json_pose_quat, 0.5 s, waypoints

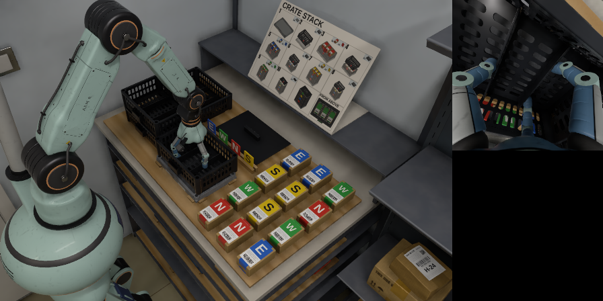R 412 12 69, 0 0 -100, -2 100 0, 91, tips 0 -61 146, 43 25 147, -43 25 147. Base. Camera -105 -831 1091, 43 55 -71, 79 -62 0
{"arm": {"position": [0.412, 0.012, 0.069], "rotation": [0.002, 0.008, -1.000, -0.002], "gripper": 0.091, "thumb": [0.000, -0.061, 0.146], "index": [0.043, 0.025, 0.147], "middle": [-0.043, 0.025, 0.147]}, "base": [0.000, 0.000, 0.000]}

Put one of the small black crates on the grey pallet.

{"arm": {"position": [0.408, 0.013, 0.066], "rotation": [0.004, 0.003, -1.000, -0.004], "gripper": 0.076, "thumb": [0.000, -0.044, 0.146], "index": [0.038, 0.014, 0.145], "middle": [-0.038, 0.013, 0.145]}}
